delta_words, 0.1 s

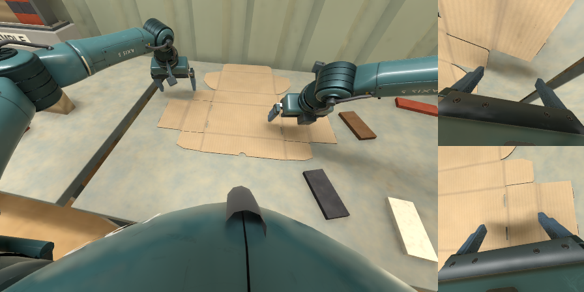R 218 363 405, 0 86 51, 100 0 0, 110. L -153 371 580, 1 94 34, -100 2 -2, 110. Base. Head 6 51. Camera 1257, 0 78 63, 100 0 0

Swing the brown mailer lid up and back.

R down 8 tipaway 0 L right 0 E500500
